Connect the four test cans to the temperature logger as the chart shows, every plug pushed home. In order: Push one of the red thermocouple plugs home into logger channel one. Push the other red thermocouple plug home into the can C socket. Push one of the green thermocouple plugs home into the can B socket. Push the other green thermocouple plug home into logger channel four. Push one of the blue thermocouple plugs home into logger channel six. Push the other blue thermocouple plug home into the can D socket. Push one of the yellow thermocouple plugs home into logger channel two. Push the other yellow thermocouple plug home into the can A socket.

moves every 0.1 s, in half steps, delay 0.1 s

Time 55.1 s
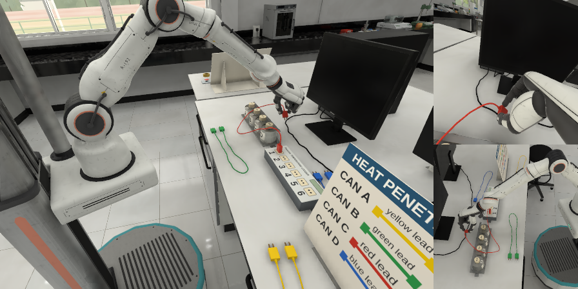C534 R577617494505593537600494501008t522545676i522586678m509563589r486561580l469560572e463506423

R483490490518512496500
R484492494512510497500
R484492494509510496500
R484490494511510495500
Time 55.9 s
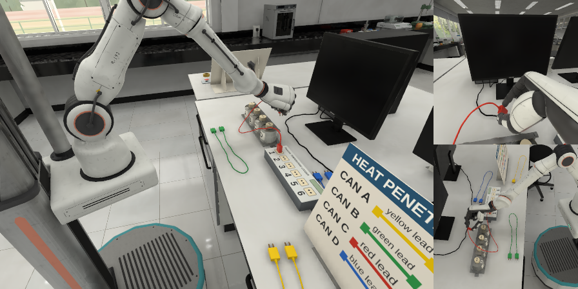C534 R569610491523578558597487478008t522545676i522586678m509563589r486561580l469560572e455497419

R443480485525536493500
R448484490524536494500
R452486490522538495500
R456486493519538494500
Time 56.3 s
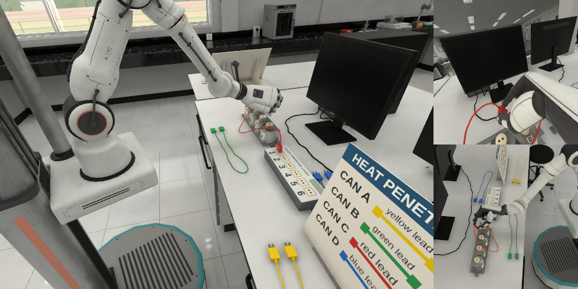C534 R558605487544564563587488451008t522545676i522586678m509563589r486561580l469560572e446493421

R458488494519538494500
R460488498516540493500
R462490497516542493500
R463492501516542493500
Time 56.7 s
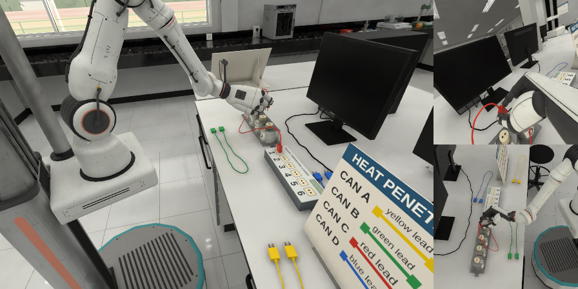C534 R548601485567552553565493424008t522545676i522586678m509563589r486561580l469560572e439493429

R466494502515542494500
R469498503513542494500
R471506504513540494500
R476516504511536495500
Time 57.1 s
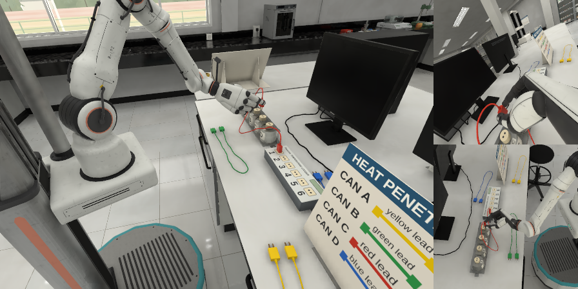C534 R543600484582545536541498409008t522545676i522586678m509563589r486561580l469560572e437496436

R481528502509530496500
R489536500507518497500
R496536502504508498500
R500526500
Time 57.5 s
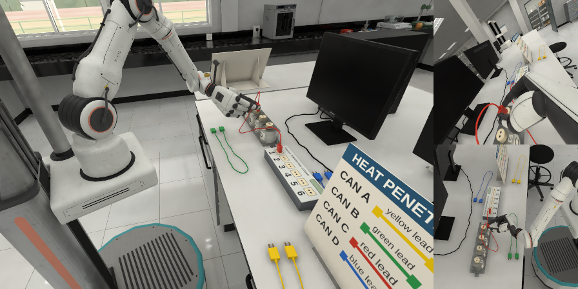C534 R538607483589540520520504402008t522545676i522586678m509563589r486561580l469560572e439505447

R499514498503500501500
R499504498
R499500498
hold
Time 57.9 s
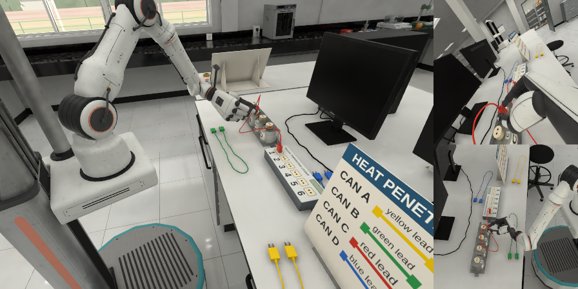C534 R538610484589541520519505402008t522545676i522586678m509563589r486561580l469560572e440506448

hold
hold
R508502508499502498500t501514496i502487496
R517508519t501516495i502485495
R519512524501502497500t501517495i502484495
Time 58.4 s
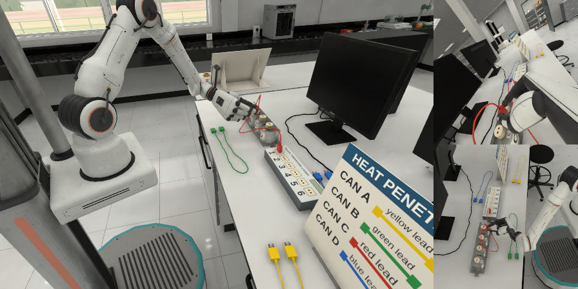C534 R540611486590540518519504402008t521545676i522586678m509563589r486561580l469560572e441509450

R519510522t502517495
R518508521502502499500
R518504521501502497500
R519502522
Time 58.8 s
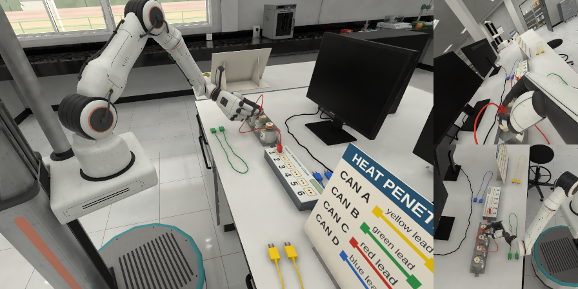C534 R545613491591538517517504401008t521546676i522586678m509563589r486561580l469560572e444514454

R518502521500502500500
R511502510
R503504501
R498506496501498497500
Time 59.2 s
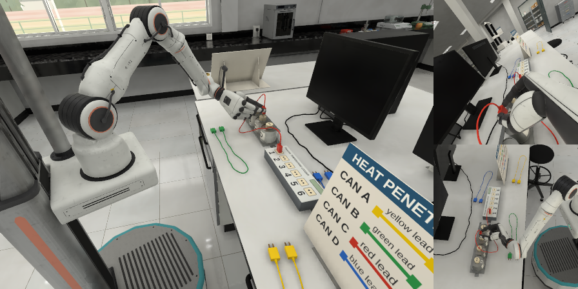C534 R547614494591538516515504401008t521546676i522586678m509563589r486561580l469560572e445518456

R499506498
R499506498
R499504498
R500504500
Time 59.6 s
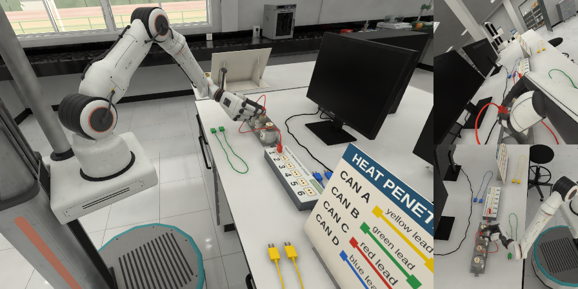C534 R547615494591537516516504401008t522546676i522586678m509563589r486561580l469560572e445519457

R499504503
R500504496
R502506490
R500506496501500502500
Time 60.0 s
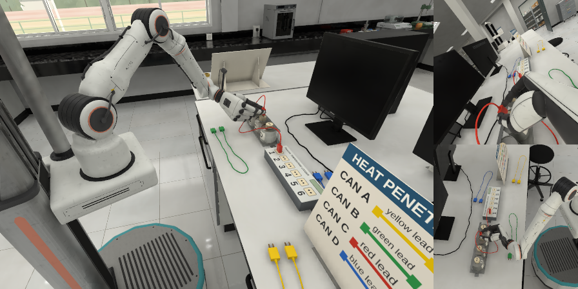C534 R548616494591537516516504401008t523546676i522586678m509563589r486561580l469560572e446519457

R499504503
R500502500
R501504493
R500504496
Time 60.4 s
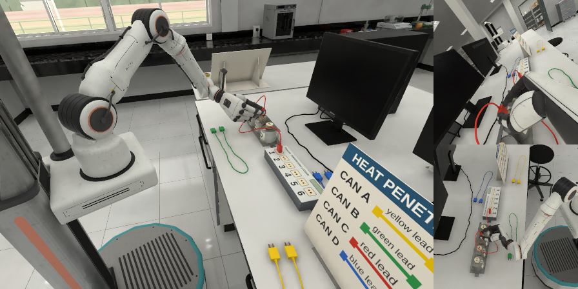C534 R548617494591538516516504401008t523546676i522586678m509563589r486561580l469560572e446520457

R499504503
R500504500
R500506496
hold
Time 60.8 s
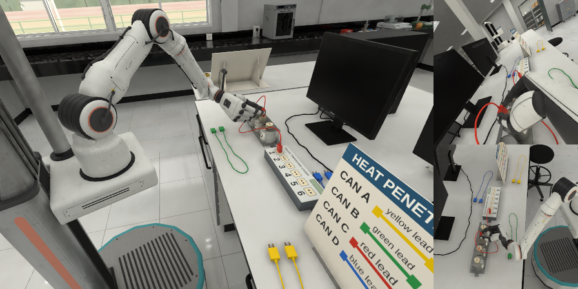C534 R547617495591537516516504401008t523546676i522586678m509563589r486561580l469560572e446520457

Rt500516495
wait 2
R502506495t500522493i504477492
Rt500523492i504476491
R500508500t500524492
